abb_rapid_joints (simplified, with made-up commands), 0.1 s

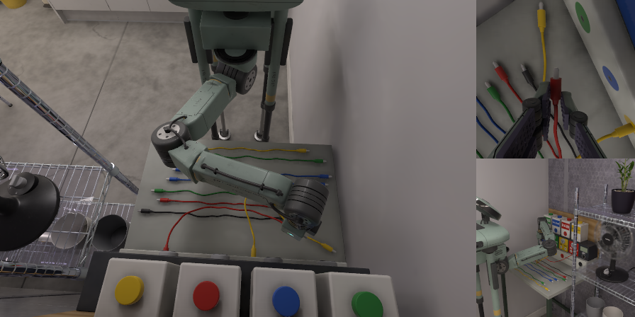R joints 29 100 -74 92 103 -101 7, 721 187 102, 0 9 -100, 87 -49 -4, 12. Torso joints 572. Base. Camera 865 54 802, -45 -4 -89, -6 100 -2
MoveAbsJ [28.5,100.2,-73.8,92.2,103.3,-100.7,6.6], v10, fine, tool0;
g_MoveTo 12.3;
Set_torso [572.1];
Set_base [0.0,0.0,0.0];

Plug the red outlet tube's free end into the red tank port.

MoveAbsJ [32.2,104.1,-70.2,90.1,108.8,-103.2,15.1], v400, fine, tool0;
g_MoveTo 0.2;
Set_base [-0.1,0.1,0.0];
